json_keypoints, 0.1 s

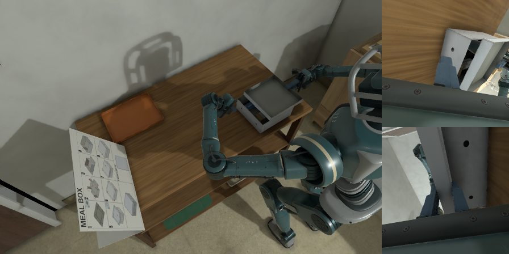R 443 -76 88, -4 100 0, 0 0 -100, 25. L 486 215 75, 1 -65 -76, 4 -76 65, 0. Base. Camera -105 695 1075, 51 -21 -83, -48 -87 -8
{"right": {"points": [448.1, -195.6, 87.3, 442.8, -75.8, 109.8, 442.9, -75.7, 65.3]}, "left": {"points": [484.6, 292.5, 166.2, 486.3, 207.0, 81.5, 485.5, 222.1, 68.5]}, "base": [0.0, 0.0, 0.000]}

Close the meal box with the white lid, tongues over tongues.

{"right": {"points": [447.6, -195.6, 98.6, 442.3, -75.8, 118.8, 442.4, -75.6, 79.2]}, "left": {"points": [484.4, 291.2, 163.4, 486.4, 205.9, 78.5, 485.6, 221.1, 65.5]}, "base": [-0.1, 0.2, 0.000]}
